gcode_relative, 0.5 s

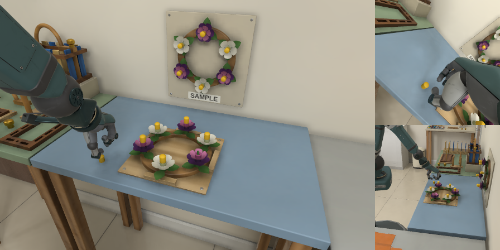R 477 -95 36, 0 0 -100, 97 -25 0, 9, tips 17 30 107, 18 64 108, 6 44 74. Base. Camera -1 -280 407, 85 -4 -52, -4 -100 2

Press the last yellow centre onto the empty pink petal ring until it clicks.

G91 G1 X2.0 Y6.6 Z-7.5 A0.4 B0.4 C1.0 S8.4
